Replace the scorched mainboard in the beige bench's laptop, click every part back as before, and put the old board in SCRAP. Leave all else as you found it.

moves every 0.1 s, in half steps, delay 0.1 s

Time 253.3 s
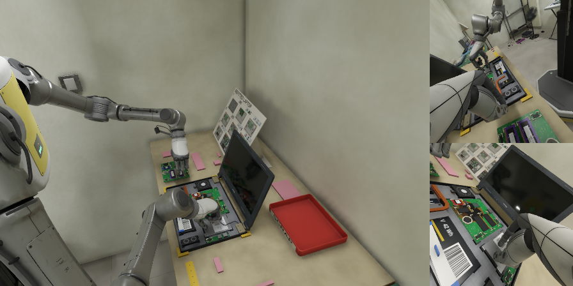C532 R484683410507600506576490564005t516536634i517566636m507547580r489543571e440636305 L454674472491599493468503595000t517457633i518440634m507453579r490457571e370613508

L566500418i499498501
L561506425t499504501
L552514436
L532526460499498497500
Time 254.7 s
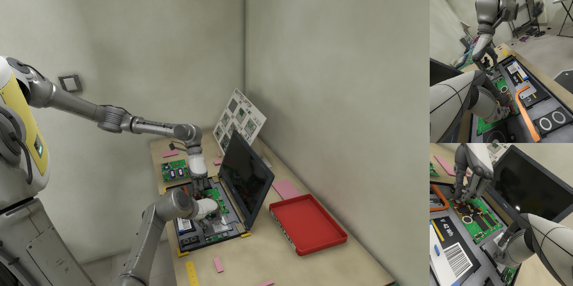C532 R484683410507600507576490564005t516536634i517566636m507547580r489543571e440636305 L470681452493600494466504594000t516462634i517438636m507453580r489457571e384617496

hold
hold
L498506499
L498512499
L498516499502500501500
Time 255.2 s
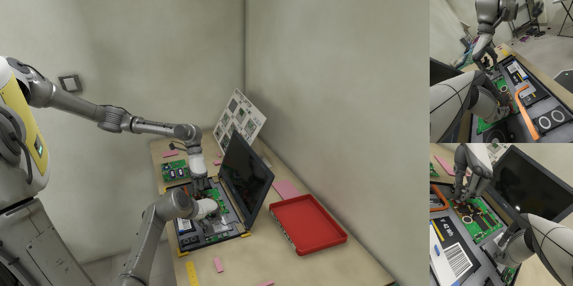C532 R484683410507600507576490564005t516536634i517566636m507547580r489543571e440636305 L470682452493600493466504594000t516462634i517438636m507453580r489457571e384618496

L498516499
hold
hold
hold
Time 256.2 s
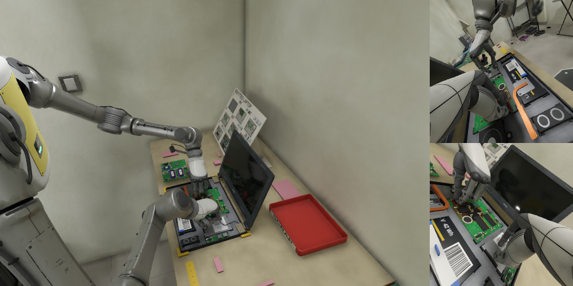C532 R484684410507600507576490564004t516536634i517566636m507547580r489543571e440636305 L470684452492600494466503594000t517460635i517440636m507453580r489457571e385618495

Lt502482494i503519493m500500498r500500499
Rt498491503 Lt504467484i506532483m500500496r500500497
Lt506457476i509541474
Lt506457476i508536476m500500497r500500497
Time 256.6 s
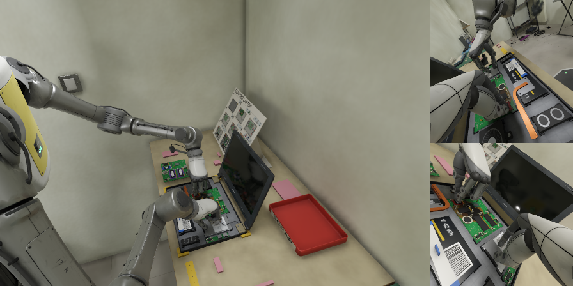C532 R484683410507600507576490564004t516536634i517566636m507547580r489543571e440636305 L470684452492600494466503594000t517458635i519448635m507453577r489457569e385618495

Lt506458477m500500497r500500497
Rt498491501 Lt506457477i508537476m500500497r500500497
Lt506457477m500500497r500500497
Rt498490501 Lt506457477m500500497r500499497
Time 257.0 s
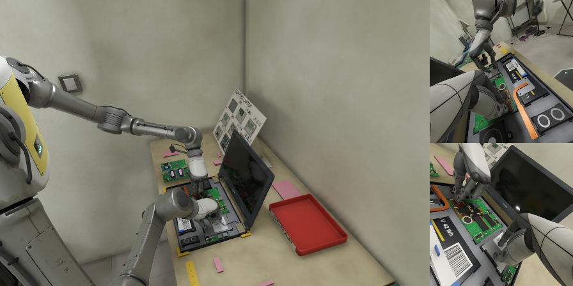C532 R484683410507600507576490564004t516536635i517566636m507547580r489543571e440636305 L470684452492600494466503594000t517457635i519448635m507453574r489457566e385618495

Lt505461479i507534479m500500497r500499497
Lt504465482i506531482m500500497
Lt504465483m500499498r500499499
Lt505464482i507532482r500498499
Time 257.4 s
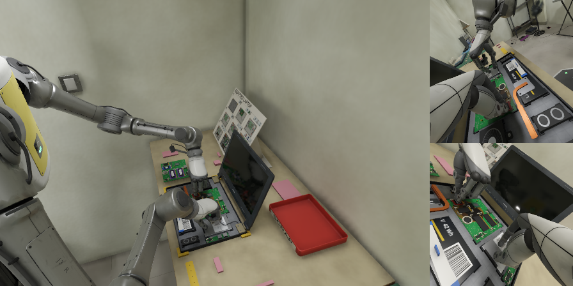C532 R484683410507600507576490564004t516536634i517566636m507547580r489543571e440636305 L470684453492600494466503594000t517456635i519447635m507453570r489456562e385618495

Lt504464482i506532482
Lt504466483i506530483
L499502497t502486495i502510496m500500502r500501502
L499500497t502483494i502513494m500501503r500501503
L498498499t505462481i507534480
L498496499t506457476i509540474m500500499r500500499
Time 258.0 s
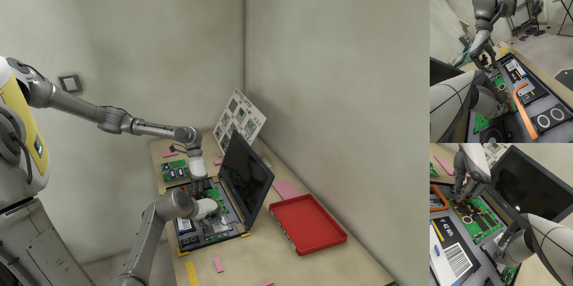C532 R484683410507600507576490564005t516536634i517566636m507547580r489543571e440636305 L470684452492600494466503594000t517456635i518446635m507453572r489455563e385618495

Lt506458476m500499497r500499498
L501496498t506458476r500499497
Lt505464481i508535480
L500496500t505463481
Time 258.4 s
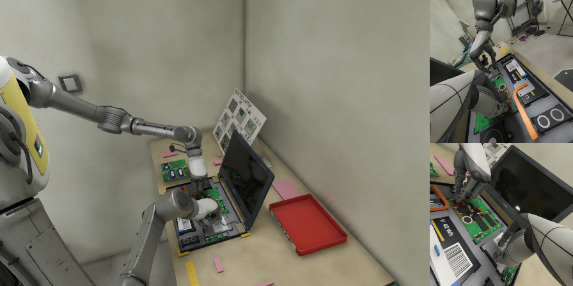C532 R484683410507600507576490564005t516536634i517566636m507547580r489543571e440636305 L470683452492600494466503594000t518455634i518445635m507452569r489454561e385618495

Lt504466482i507533481
L498496499t504471487i506528486r500500501e505492504
Lt504470486m500500501
L500496500t505475489i505523489m500499498r499499498
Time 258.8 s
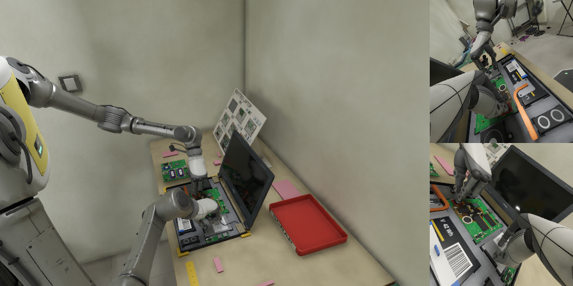C532 R484683410507600507576490564005t516536634i517566636m507547580r489543571e440635305 L470682452492600494466503594000t518455635i518445635m507452569r489454561e385617496

Lt503485494i503514494m500499497
L500496500t502489495i502510496
L500496500t501493497i501506498m500499497r500499498
L500494500t500497498i499502499m500500499r500500499
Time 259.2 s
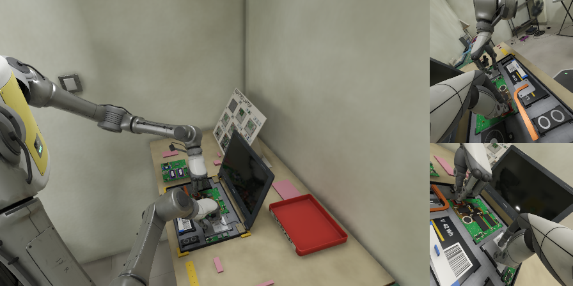C532 R484683410507600507576490564005t516536634i517566636m507547580r489543571e440635305 L470682452492600494466503594000t518455634i519444636m507451566r488453559e385617496

L498488499i500502499m500501503r500501502
L498482499t501497498m500502505r500502504
L499486502m500501506r501502505
Lm500501504r501501504
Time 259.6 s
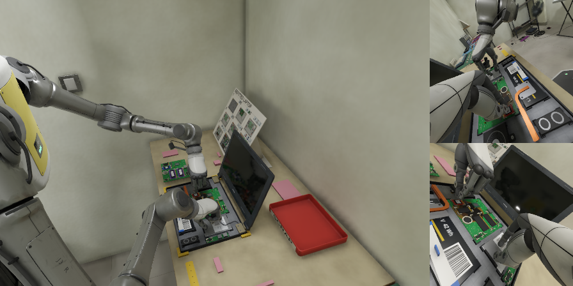C532 R484683410507600507576490564005t516536634i517566636m507547580r489543571e440635305 L470679452492600494466503594000t517456634i518444636m507452569r489454561e385616497

hold
Lm500500501
Lm500500501r500500501
L501506498t500499499i500499500m500500503r500501502
L501512498t499505500i499494501m500500505r500501505
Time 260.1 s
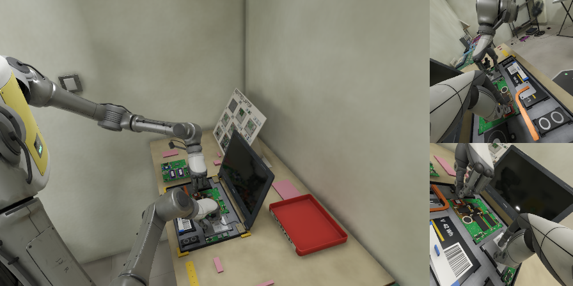C532 R484683410507600507576490564005t516536634i517566636m507547580r489543571e440635305 L470679452492600494466503594000t517457633i519444636m507453573r490455565e385616497

Lt499508500i499491501m500500506r500501506
Lt499507501m500500505
Lt499503501i499497500
hold
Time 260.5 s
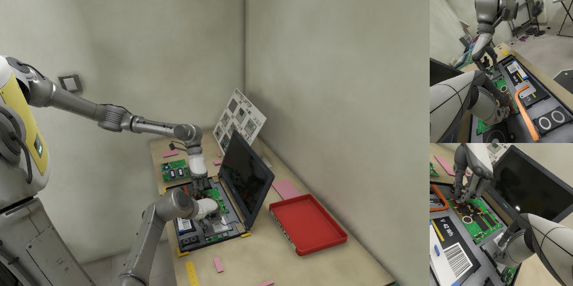C532 R484683410507600507576490564005t516536634i517566636m507547580r489543571e440635305 L470681452492600494466503594004t516464634i518435636m507453580r490456571e385616496

L498502499t500499500
L498508499t500499500i500501499
L500512500t500499500
L499516502t500499500
L500514500501502498500
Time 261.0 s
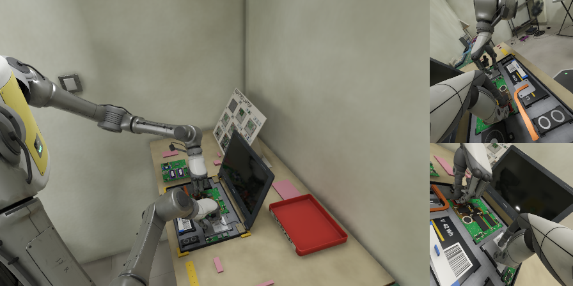C532 R484683410507600507576490564005t516536634i517566636m507547580r489543571e440635305 L470683452492600494466503594002t516463634i517437635m507453580r490456571e385617496

L498510499t500499500
L498502499500500500500
Lt501495499i501505499m500500499
Lt500493498i501507498m500500497r500500498
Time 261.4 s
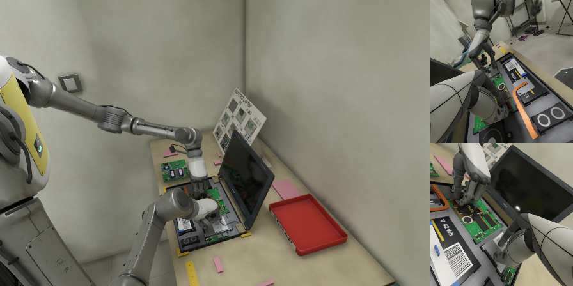C532 R484683410507600507576490564005t516536634i517566636m507547580r489543571e440635305 L470684452493600495467503594002t516463634i517436635m507453580r490456571e385617495

L500502500t501493498r500500497
Lt500494498i500506498m500500497
Lt500495499
Rt498491502 Lt500494498i501505498r500500499
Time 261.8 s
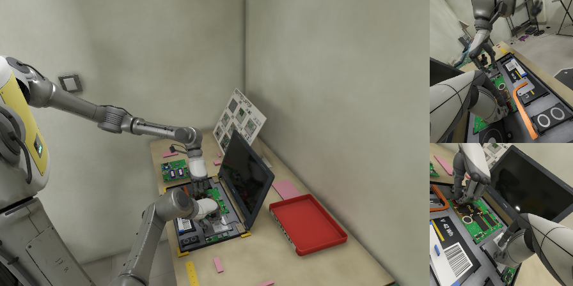C532 R484683410507599507576490564004t516536634i517566636m507547580r489543571e440635305 L470684452493600494467503594000t517460633i518441634m507452577r490456568e385617495

Lt500493498i501506498
Lt500491497i501507497m500500499r500500499
Lt500490497i501509497
Lt501489496m500500498r500500499
Lt501488496i502511496
Lt501487495i502512495r500499499
Lt501486495i502513495
Lt501485494i502514494m500500499r500499499
Lt502484494i503515494
Lt502483493i503516493
Lt502481493i503517493m500500499r500500499
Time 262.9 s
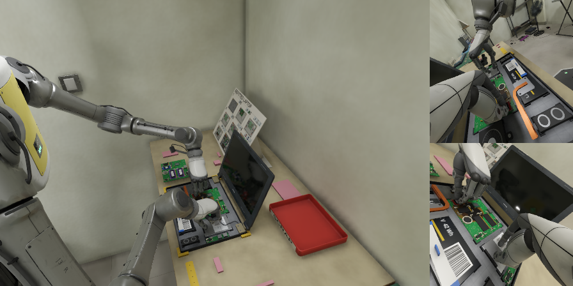C532 R484683410507600507576490564004t516536634i517566636m507547580r489543571e440635305 L470684452493600494467503594000t517459633i518441634m507452574r490455566e385617495

Lt502481492i503518492
Lt502479492i504519491m500500499
Lt502478491i504520491m500500499r500500499
Lt502477490i504521490
L499500502t502476490m500500499
L499498502t503475489i505523489m500500499r499500499
Lt502477489i504523488m500500499
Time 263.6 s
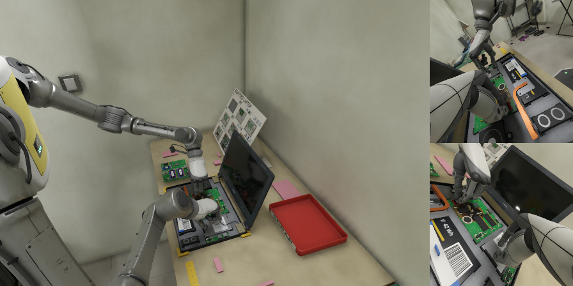C532 R484683410507600507576490564004t516536634i517566636m507547580r489543571e440636305 L470684452493600494467503594000t517458633i518441635m507452572r490455564e385617495

L498496499t503476489i505524488m500500499
Lt502475488i505525487
L500494500t503474488i505526486m500500499r500499499
Lt503473487i506527486
L498494499t503472486i505528485m500500499
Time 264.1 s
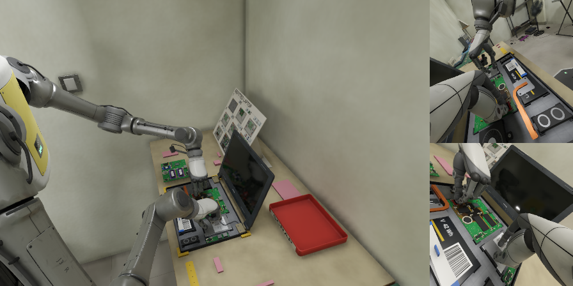C532 R484683410507600507576490564004t516536634i517566636m507547580r489543571e440635305 L470683452493600494467503594000t517458633i518441634m507452571r489454563e385617496

L498498499t503471485i506529484m500500499
Lt503470484i506529483r500500499
L500498500t504469484i506530483m500500499
Lt504468483i506531482
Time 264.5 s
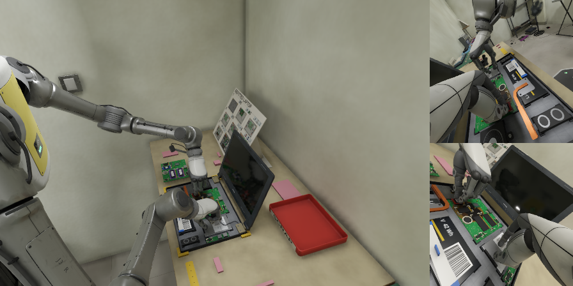C532 R484683410507600507576490564004t516536634i517566636m507547580r489543571e440635305 L470683452493600494467503594000t517458633i518441634m507452570r489454562e385617496

Lt504467483i507532481m500500499
Rt498490502 L498498499t504466482i507533480r500500499
L498496499t504465481i507533479m500500499
Lt504465480r500499499
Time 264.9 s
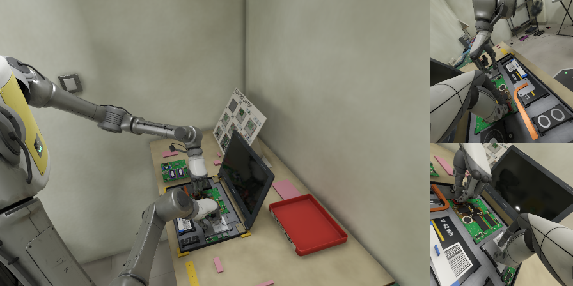C532 R484683410507600507576490564004t516536634i517566636m507547580r489543571e440635305 L470683452493600494467503594000t517458633i518442634m507452569r489454561e385617496

L500498500t504465480
L500498500t504465480
Lt504465480
Lt504465481m500499499
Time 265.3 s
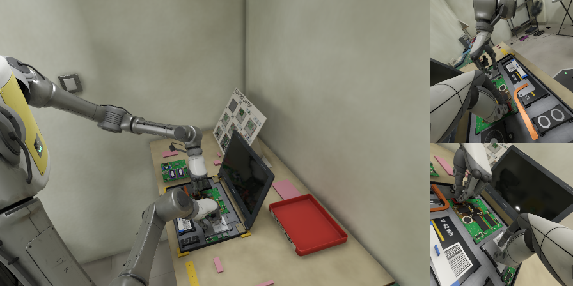C532 R484683410507600507576490564004t516536634i517566636m507547580r489543571e440635305 L470682452493600494467503594000t517458633i518442634m507452569r489453560e385617496

L499498502t504465481
L499496502t504465481
Lt504465480
L498498499t504465480
L498498499t504465480
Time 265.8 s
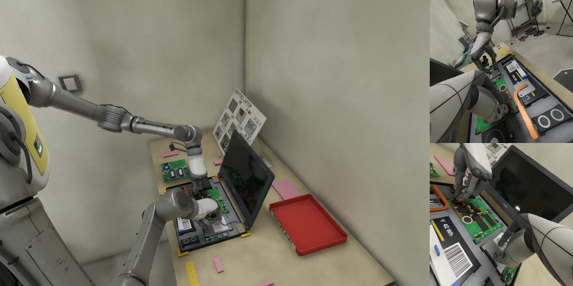C532 R484683410507600507576490564004t516536634i517566636m507547580r489543571e440635305 L470682452493600494467503594000t517458633i518442634m507451568r489453560e385617496

L498496499t504465481
L500490500t504465481
L500486500t504465481
L500488500t504465480
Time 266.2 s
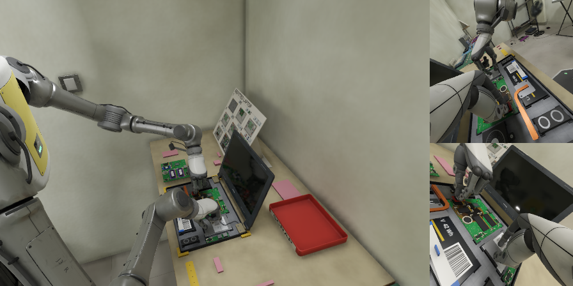C532 R484683410507600507576490564004t516536634i517566636m507547580r489543571e440635305 L470681452493600494467503594000t517458633i518442634m507451568r489453560e385616497

Lt504465480
Lt504465481
Lt504465481
L497496501t504465481
L494480508t504465480
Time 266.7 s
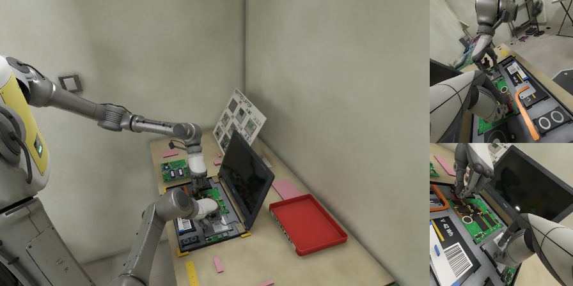C532 R484683410507600507576490564004t516536634i517566636m507547580r489543571e440635305 L470679452493600494467503594000t517458633i518442634m507451568r489453560e385616497

L485466519t504465480
L466472546500502500500t504465481
L447490572t504465481
L438498588502502501500t504465481
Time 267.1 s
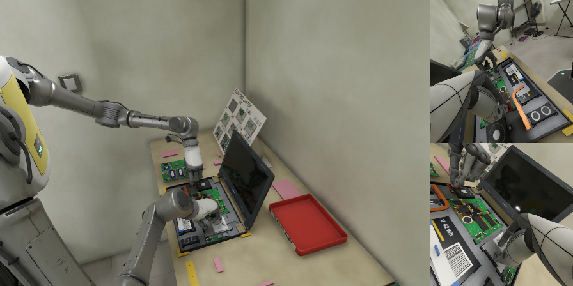C532 R484683410507600507576490564004t516536634i517566636m507547580r489543571e440635305 L463674462493600495467502595000t517458633i518442634m507451568r489453560e377613504

L435500589502504501500t504465480
L434500591t504465480
L435502589501502503500t504465481
L436500592503502503500t504465481
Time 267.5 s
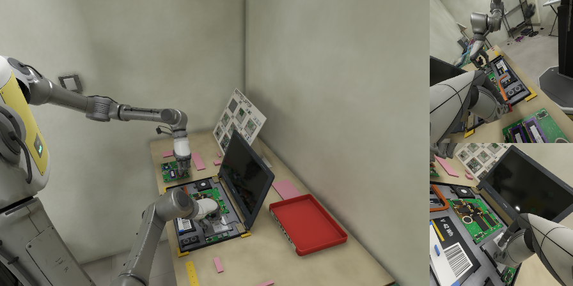C532 R484683410507600507576490564004t516536634i517566636m507547580r489543571e440635305 L451674478493600496469502595000t517458633i518442634m507451568r489453560e367611511

L436500592504504502500t504465481
L437500590t504465480
L436502587501502503500t504465480
L442510579501502503500t504465481
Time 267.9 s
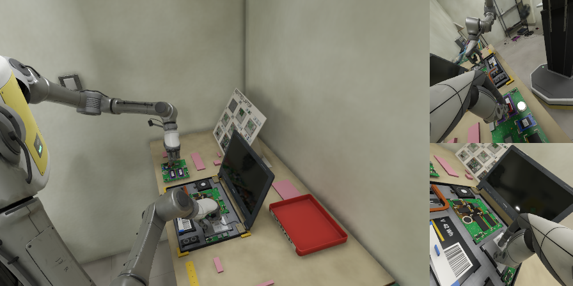C532 R484683410507600507576490564004t516536634i517566636m507547580r489543571e440635305 L436675500492600498471500596000t517458633i518442634m507451568r489453560e352605519

L452520566502502501500t504465481
L471530539502502501500t504465481
L489536515t504465480
L499524502t504465480
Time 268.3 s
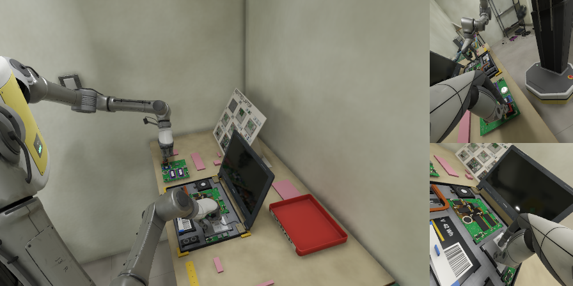C532 R484683410508600506576490564005t516536634i517566636m507547580r489543571e440635305 L429680510492600498472500596000t517458633i518442634m507451568r489453560e348604520

Lt504465481
Lt504465481
Lt504465481
Lt504465480
Lt504465480
Lt504465481
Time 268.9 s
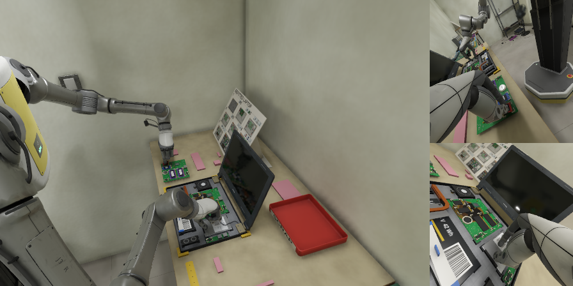C532 R484683410507600506576490564005t516536634i517566636m507547580r489543571e440635305 L429682510492600499472499596000t517458633i518442634m507451568r489453560e349605519

L502498496t504465481
Lt504465481
Lt504465480
Lt504465480
Lt504465481
L501502498499496502500t504465481
Rt499491501 L501504498500490504500t504465481
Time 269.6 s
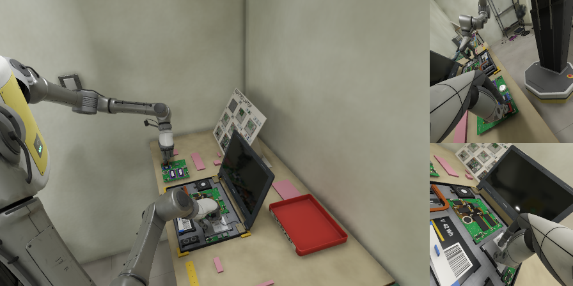C532 R484683410507600506576490564005t516536634i517566636m507547580r489543571e440635305 L429682510492600499472499596000t517458633i518442634m507451568r489453560e349605519

L501506498499488506500t504465480
L500504500497490505500t504465480
L501504498498492504500t504465480
L501504498t504465481
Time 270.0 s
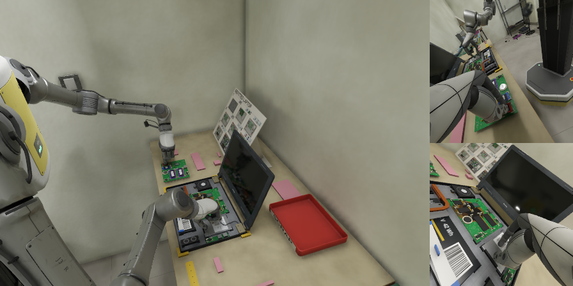C532 R484684410507600506576490564005t516535633i517566636m507547580r489543571e440635305 L429683510488599497465499594000t517458633i518442634m507451568r489453560e350606518

Rt499492503 L499504497t504465480
Lt504465480
Lt504465480
L501502498t504465480
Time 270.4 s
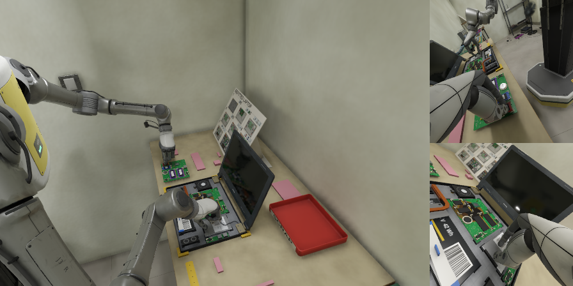C532 R484683410507600507576490564004t516536634i517566636m507547580r489543571e440635305 L429683510488599496464499593000t517458633i518442634m507451568r489453560e350606518

Lt505465480
Lt505465481
Lt504468483i506530482m500501501r500501501
Lt502482493i503516492m499499503r500502504
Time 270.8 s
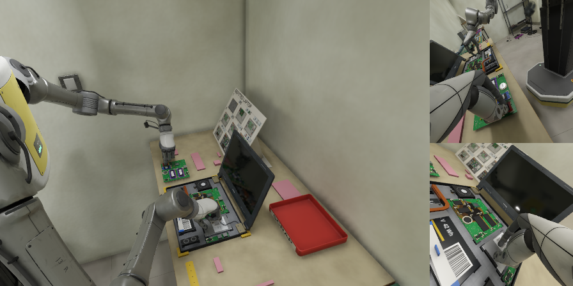C532 R484683410507600506576490564004t516536634i517566636m507547580r489543571e440635305 L429684510488599496464499593000t517458633i518442634m507451568r489453560e350606518

Lt499500500i499499500m500503507r500501506
Lt499507501i498492501m500501506r501503508
Lt499508501i497491501m500500507r501502507
Li498493501m500500503
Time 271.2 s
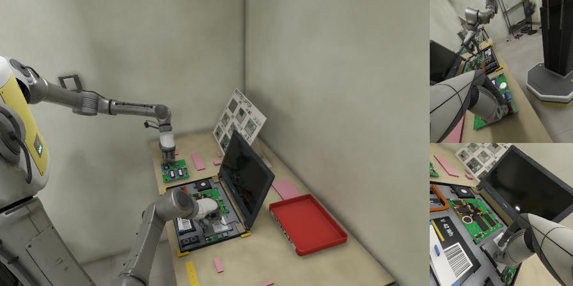C532 R484683410507600506576490564004t516536634i517566636m507547580r489543571e440635305 L429684510488599496464499593000t517461633i518438635m507453575r489456568e350606518

Lt499502501i499498501m500500502r500500502
Lm500500502
L501494498t500499500
L499486497
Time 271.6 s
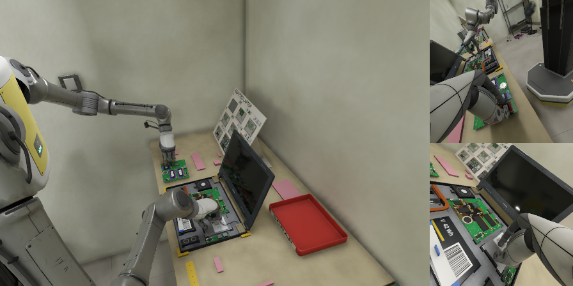C532 R484683410507600506576490564004t516536634i517566636m507547580r489543571e440635305 L429684510488599496464499593006t516465635i517434636m507452578r490457571e350606518

L501480494m500501501
L505476485e500488509
L506476477m500501501
L508478473
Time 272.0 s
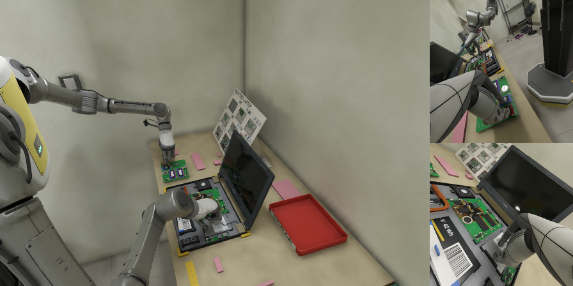C532 R484683410507600506576490564004t516536634i517566636m507547580r489543571e440636305 L430680508488599497464499593005t516464634i517434636m507453580r490457571e349605519

L506486478
Rt499491501
L502498496
hold
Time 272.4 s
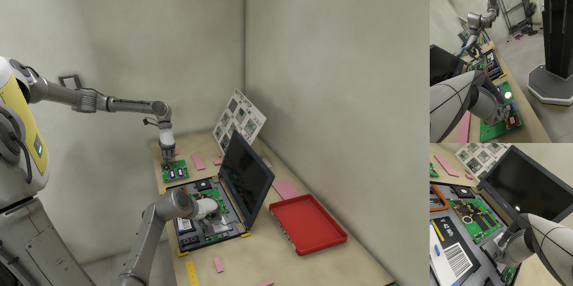C532 R484683410507600506576490564004t516536634i517566636m507547580r489543571e440636305 L431677504488599497464499593005t516464634i517434636m507453580r490457571e349604520

hold
R497496501 L508500486501504498500
R497476505500498500500 L517502473503506495500
R501466516501486498500t499495502 L528502458504508491500
